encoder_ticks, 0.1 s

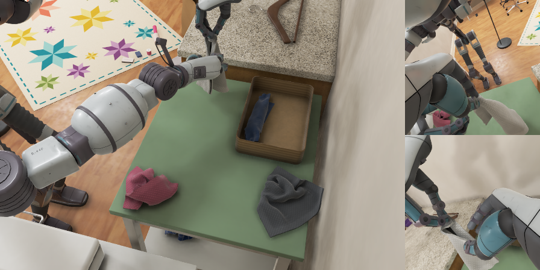R joints 112 40 -83 102 -99 26 -103, 783 106 295, -16 87 -47, 98 18 0, 26, tips 21 35 154, 30 81 155, 5 82 155. L joints 145 20 -122 56 145 -115 -137, 789 174 353, 0 1 -100, 98 18 0, 0, tips 25 -51 152, 29 -71 155, 6 -64 152. Torso joints 407. Camera 1004 -855 1079, -16 63 -76, 97 23 -1
3317,2499,1108,3208,919,2339,871,26,21,35,154,30,81,155,5,82,155,3694,2281,665,2684,3703,738,485,0,25,-51,152,29,-71,155,6,-64,152,407

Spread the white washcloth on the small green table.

3289,2496,1142,3263,666,2398,1130,27,22,35,154,30,81,155,5,82,155,3695,2281,665,2685,3703,738,485,0,25,-73,143,29,-53,148,7,-61,151,406
